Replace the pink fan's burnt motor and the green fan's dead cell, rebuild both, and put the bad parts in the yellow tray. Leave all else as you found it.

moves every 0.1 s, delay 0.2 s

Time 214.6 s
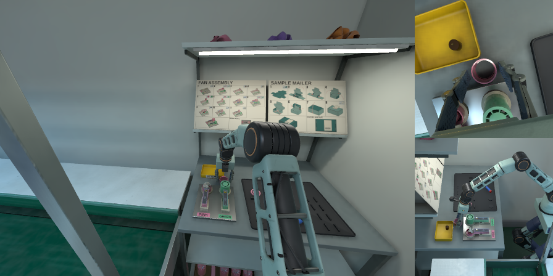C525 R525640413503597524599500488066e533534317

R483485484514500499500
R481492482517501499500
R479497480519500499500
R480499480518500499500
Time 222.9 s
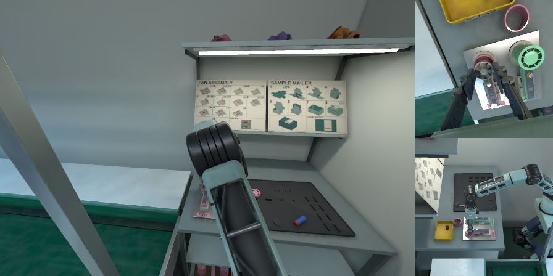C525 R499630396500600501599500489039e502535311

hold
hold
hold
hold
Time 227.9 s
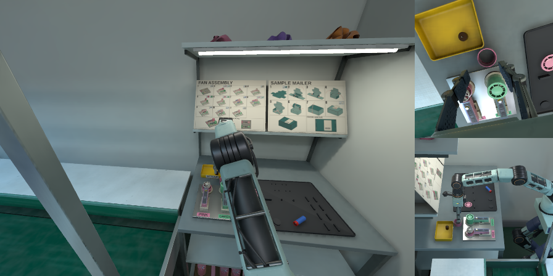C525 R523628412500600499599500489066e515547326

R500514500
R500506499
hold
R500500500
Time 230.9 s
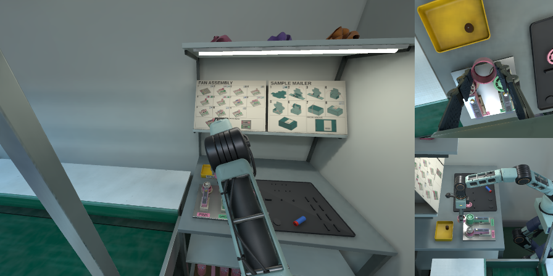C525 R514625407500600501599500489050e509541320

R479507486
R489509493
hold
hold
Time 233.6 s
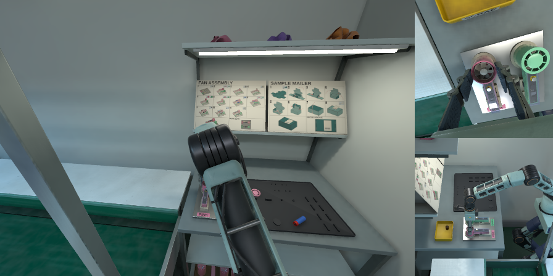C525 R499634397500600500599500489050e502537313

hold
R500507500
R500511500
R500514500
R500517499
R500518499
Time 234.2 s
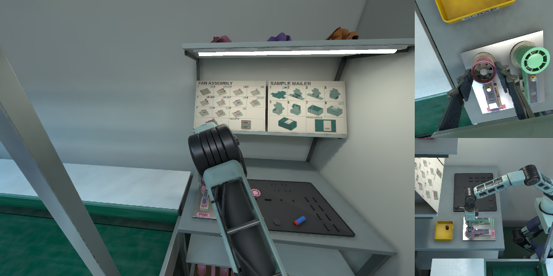C525 R499634397500600501599500489050e502537314

hold
hold
hold
R500510500
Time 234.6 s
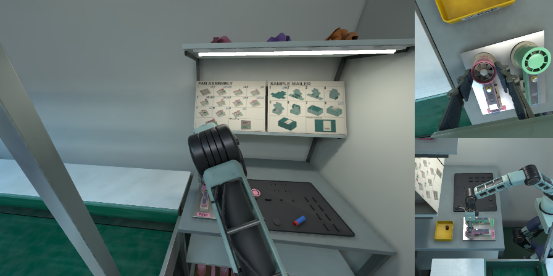C524 R499635397500600501599500489050e502537314

R500504500
R500501500
R500499500
R500498500
hold
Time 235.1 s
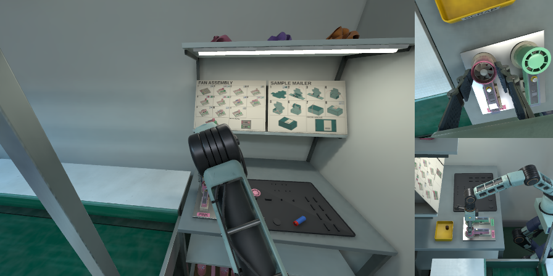C525 R499635396500600501599500489050e502537313

hold
R500498500499500500515
hold
hold
hold
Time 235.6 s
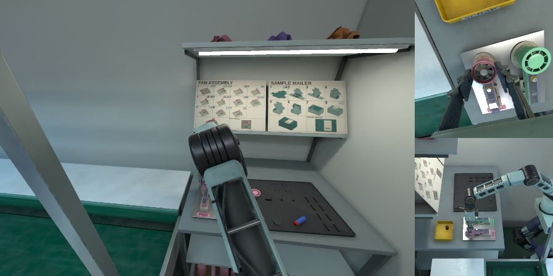C525 R499635396500600500599500489052e503537313

hold
hold
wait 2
R506479499e501494493
R515461499
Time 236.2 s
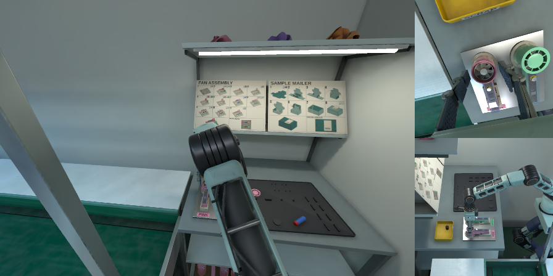C525 R499634396500600499599500489066e503537313

R530465498
R546484498500500500500
R553495497
R554498496
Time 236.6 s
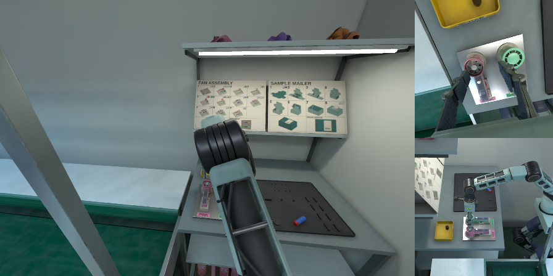C525 R509622396500600500599500489066e506533310

R554500497
R554501498
R554501497
R554500497
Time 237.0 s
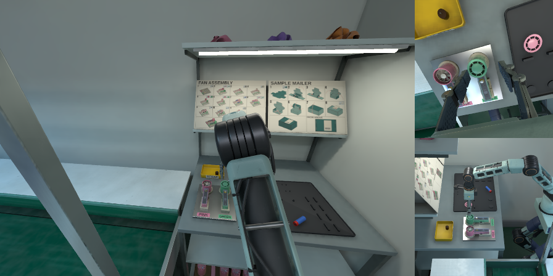C525 R532621394499600500599501489066e515530310

R553501497e517504507
R552505497
R543520498
R531534499
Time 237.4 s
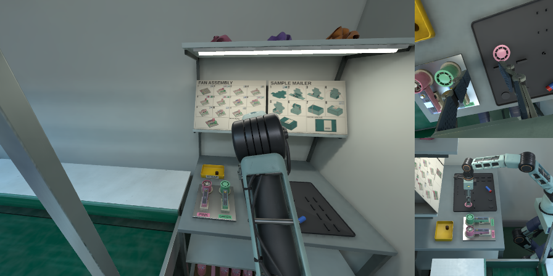C525 R556622393499600500599501489066e524531313

R515541499
R504538500
R500529500
R500518499
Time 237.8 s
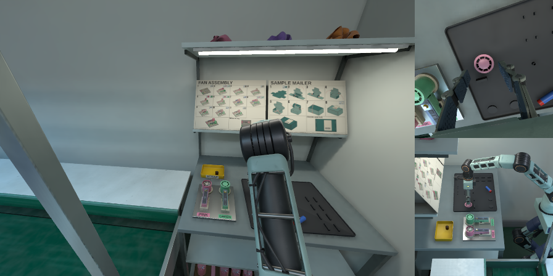C525 R567636392499600499599501489066e530535318

R499507500
R499502500
hold
hold
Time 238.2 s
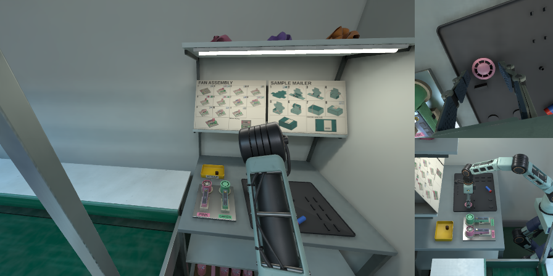C525 R567643392500600500599500489066e530538321

hold
R500504500
R500508500
hold
R500502500
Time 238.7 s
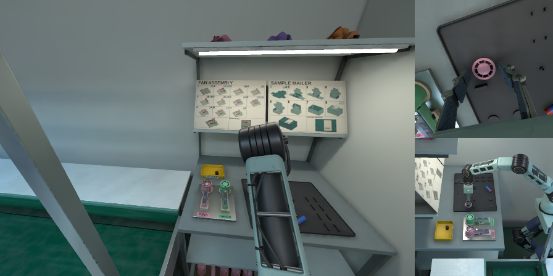C525 R567643392500600500599500489066e530538321

R500500500500500500474
hold
hold
hold
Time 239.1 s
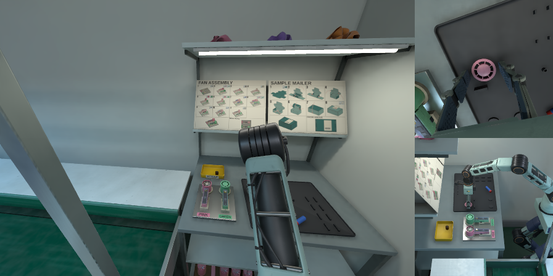C525 R567645392500600500599500489063e530538321

hold
hold
hold
hold
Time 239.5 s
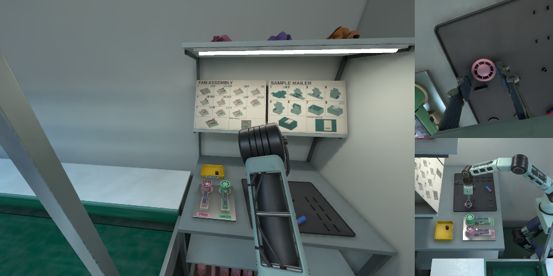C525 R567645392500600500599500489050e530538321

R500477501
R497454501
R484451500
R468465501
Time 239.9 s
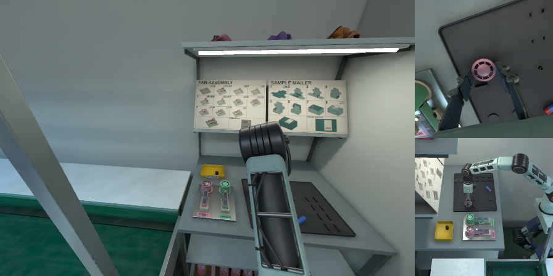C525 R567638392500600500599500489050e530537320

R455481503e477493490
R447493503
R444500504
R444500503
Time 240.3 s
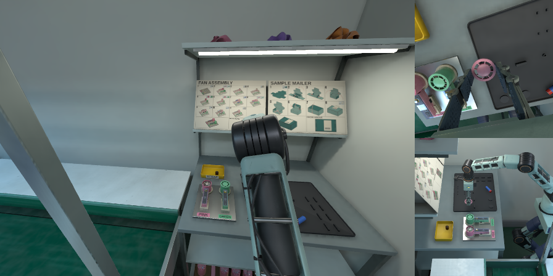C525 R552625393500600500599500489050e524532314

R445500503
R444500503
R444500503
R446501503
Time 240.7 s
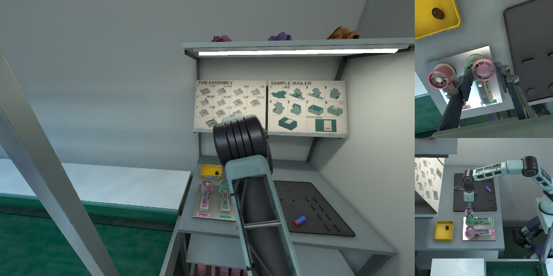C525 R527625395500600500599500489050e515531311

R452503503
R458505502
R473507501
R487509501e491505501
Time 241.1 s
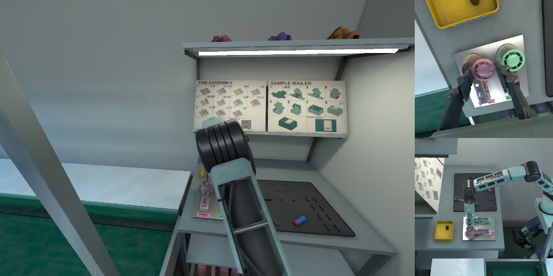C525 R505626396500600500599499489050e506534311

R496506501
hold
hold
hold
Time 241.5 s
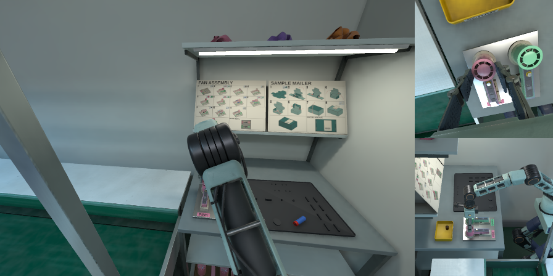C525 R499629396500600500599500489050e502536312

hold
R500502500
R500503499
R500505499
R500505500
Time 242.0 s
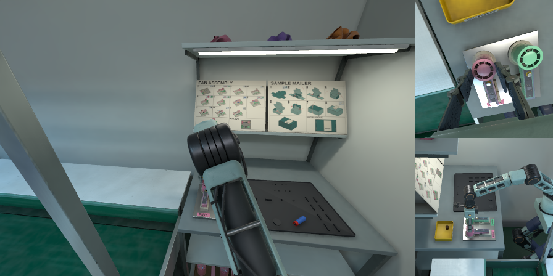C525 R499629396500600500599500489050e502536312

R500504500
hold
hold
R500506500
R500510500
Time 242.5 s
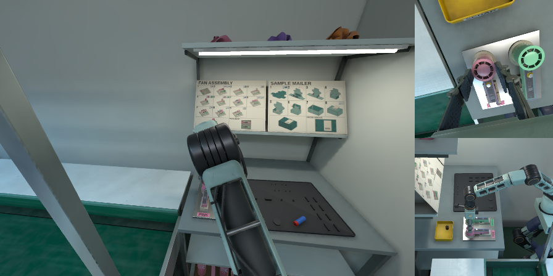C525 R499630396500600500599500489050e502536312

R500514500
R500517500
hold
R501517500
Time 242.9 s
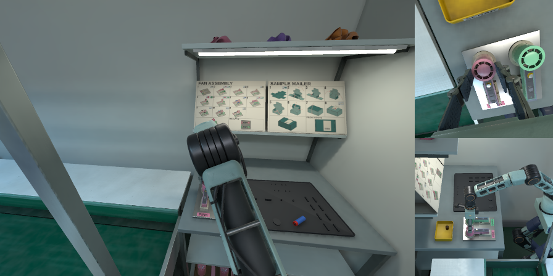C524 R499631397500600501599500489050e502536313

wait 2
R500511500
R500505500
R501501500
R501499500
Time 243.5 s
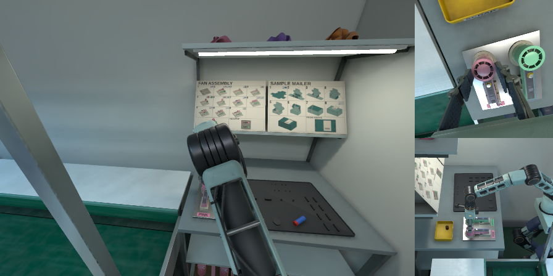C525 R499631397500600500599500489050e502536312

hold
R501498500
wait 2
R500498500500500500516
hold
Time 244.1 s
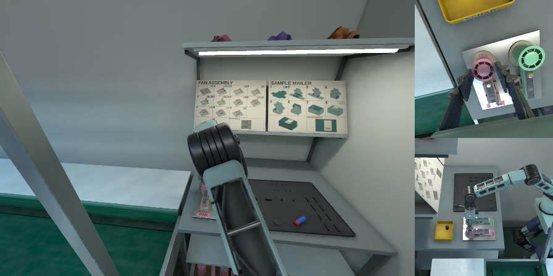C525 R499631396500600500599500489050e502536311

hold
R500501500
hold
hold
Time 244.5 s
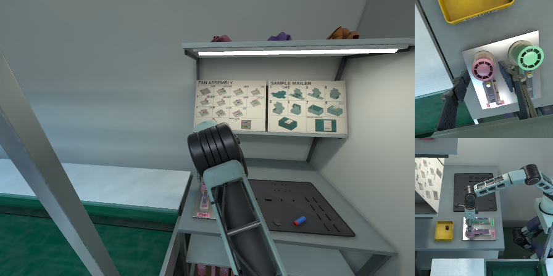C525 R500630396500600500599500489066e502536311

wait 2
R506482496
R515466492
R527470485
R536487479500500500460
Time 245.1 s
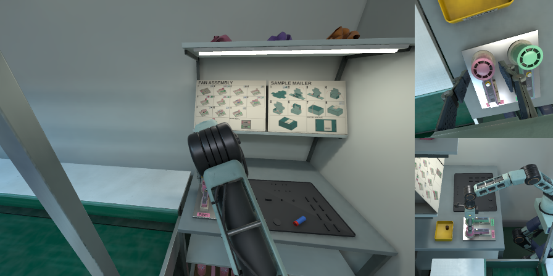C525 R501628395500600500599500489066e503535310

R541500477499500500460
R539508478499500500460
R528518485500500499465
R516524491500500499500
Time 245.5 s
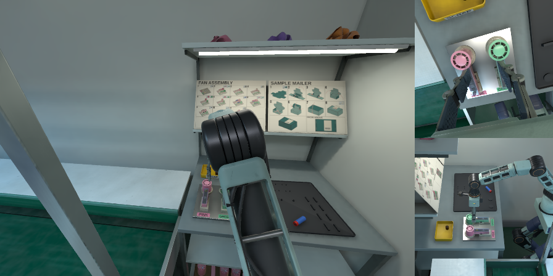C525 R515620387500600500599500489058e510526303

R507522496
R502514498
R500506499
hold
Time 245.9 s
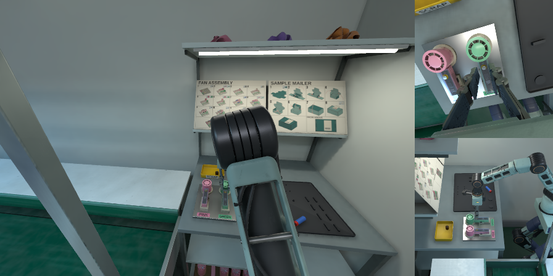C525 R523629383500600500599500489023e513525302

hold
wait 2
R500504501
R500508501e495504504
R500508500
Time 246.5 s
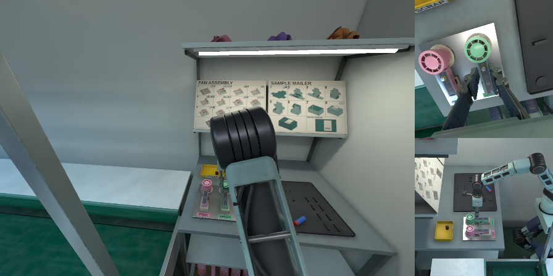C525 R523630382500600500599500489023e513525302

R499505500
hold
hold
R500500501500500500476
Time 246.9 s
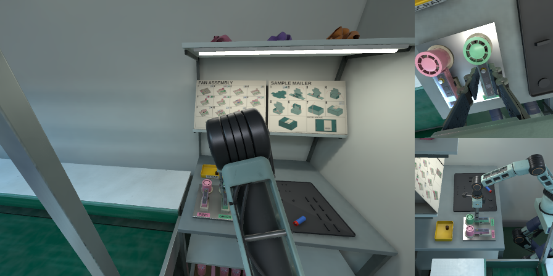C525 R523633383500600500599500489023e511526304

hold
hold
hold
hold
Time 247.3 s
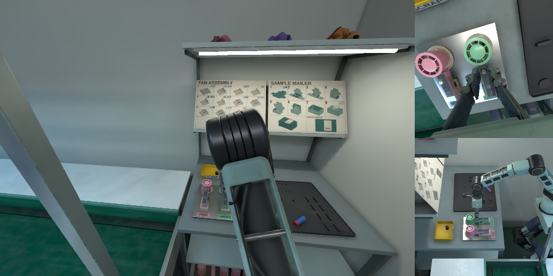C525 R523633383500600500599500489012e511527304

hold
hold
hold
R501499499
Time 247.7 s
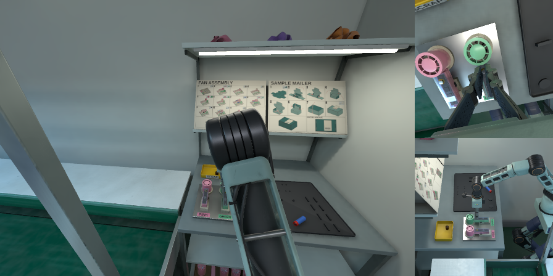C525 R523633383500600500599500489008e511527304

R501498499
R501497500
R501496500
R500497500
hold
R499498499
R500497500
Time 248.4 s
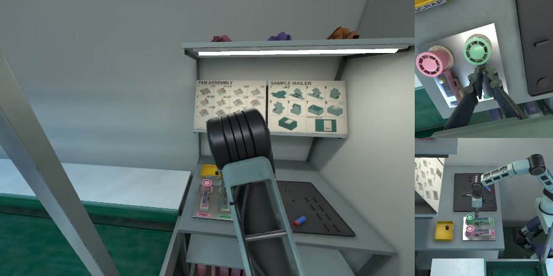C525 R523632383500600500599500489008e511526303

R500497500
R500499500
hold
hold
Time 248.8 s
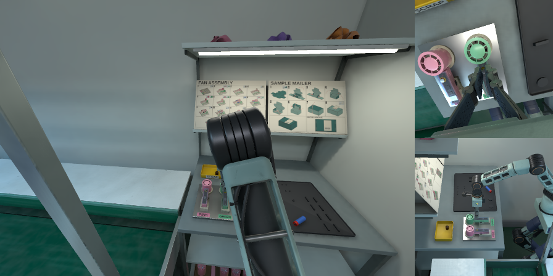C525 R523631383500600500599500489008e512526303

hold
R501485513
R503472529
R505479542
R505496548
R506512549
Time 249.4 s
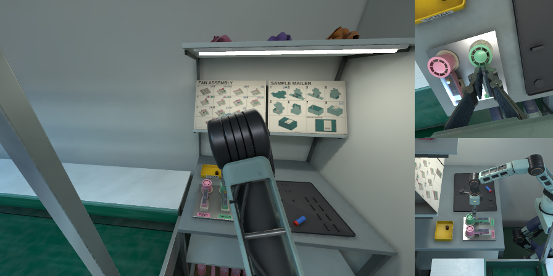C525 R524625389500600500599500489008e512528306

R505525541
R503537525
R501543510
R500538502
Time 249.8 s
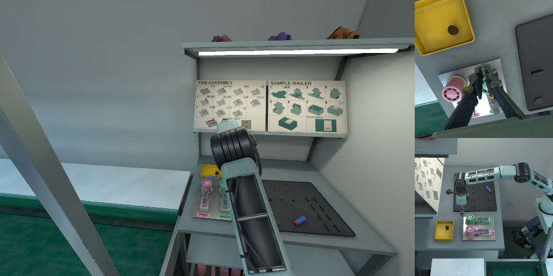C525 R526628408500600499599499489008e514543323

R500528500
R500518499
R500511500
hold
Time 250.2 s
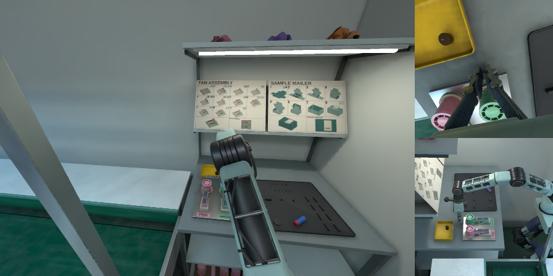C525 R526644411500600500599500489008e514549327

hold
hold
R501503500500500500516
hold
hold
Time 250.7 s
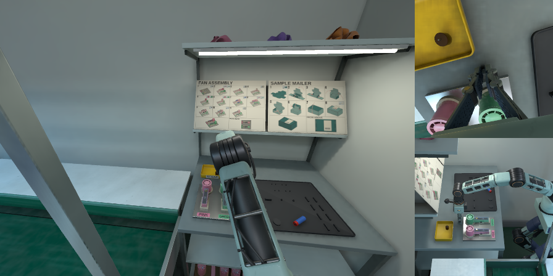C525 R526646411500600500599500489008e514549328

R500500500
hold
hold
hold
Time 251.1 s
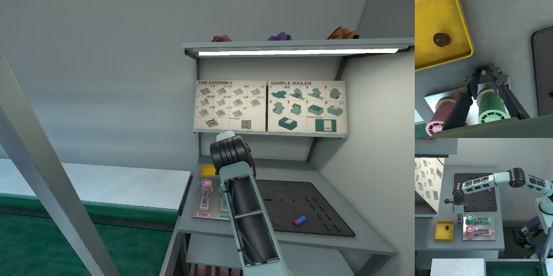C525 R526647411500600500599500489024e514549328

hold
R500478500e498494495
R500457498
R498450489
R497460478500500500514
R495475464
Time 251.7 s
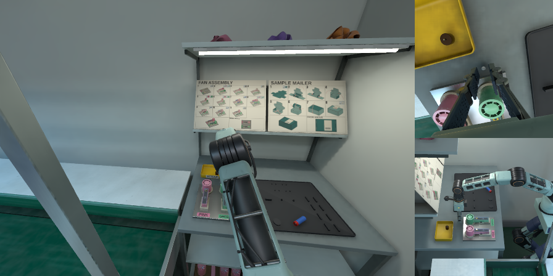C525 R527637410500600500599500489024e514546326

R494489454
R494498449499500500500
R495501449
R496506456
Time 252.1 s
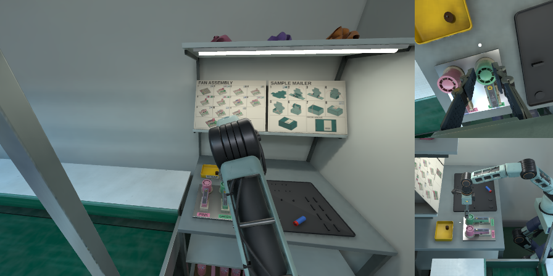C525 R525626396500600501599500489038e512532311

R496511467
R497514481
R499512492
R500507499
